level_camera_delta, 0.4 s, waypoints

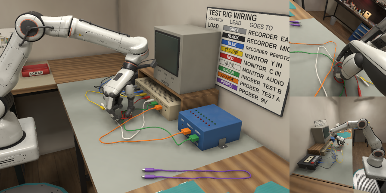R -91 489 908, 11 99 -9, -78 3 -62, 10, tips 22 45 167, 24 91 168, 9 62 99, -14 58 88, -31 56 80. Base. Camera 519, 0 40 92, 100 0 0

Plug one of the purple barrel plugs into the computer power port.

R500498500500500500530t497480504i497520505m500500506r500500504l501499504 B500500500
